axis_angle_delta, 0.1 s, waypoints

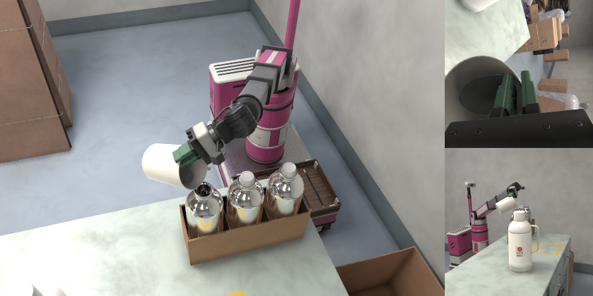R 694 -579 1230, 9 -90 -42, -14 -43 89, 11. Camera 1358 -646 1997, -65 18 -74, 26 97 0

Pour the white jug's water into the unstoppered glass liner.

position: 0.6 0.6 0.2; rotation: -0.66 0.75 0.09 4.2; gripper: 0.0
